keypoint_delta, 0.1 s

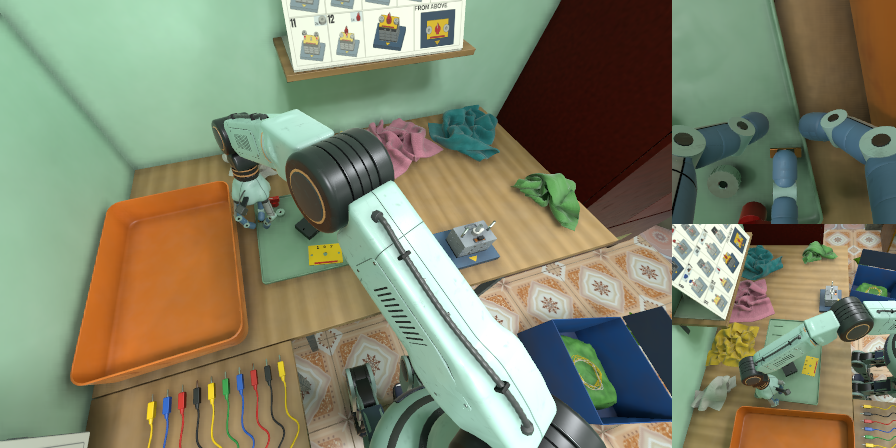R -209 601 419, 1 98 -22, -87 11 47, 24, tips 0 -21 147, 18 10 146, -16 10 145. Base. Camera 633, 0 83 56, 100 0 0

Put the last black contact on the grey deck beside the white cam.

R511500497504499498496501502t500500500i501500500m497501502 B500500500
